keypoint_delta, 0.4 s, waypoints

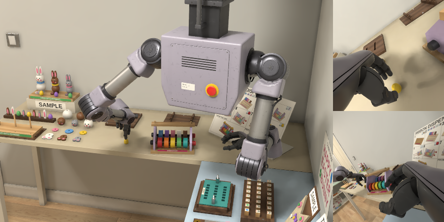R 266 903 1693, -91 40 9, 1 -20 98, 36, tips 15 21 124, 23 73 126, 5 72 125, -11 40 66, -27 38 59. L -208 997 1972, 0 100 -1, -4 -1 -100, 36, tips 15 -21 124, 23 -72 125, 5 -73 125, -11 -40 66, -27 -37 60. Base. Camera 1849, 0 40 92, 100 0 0

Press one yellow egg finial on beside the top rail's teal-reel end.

R501500500499501495499499504t500500500i500500500m500500500r500500499l500500500 L500505500499499495499499504t500500500i500500500m500499500r500500500l500500499 B500500500
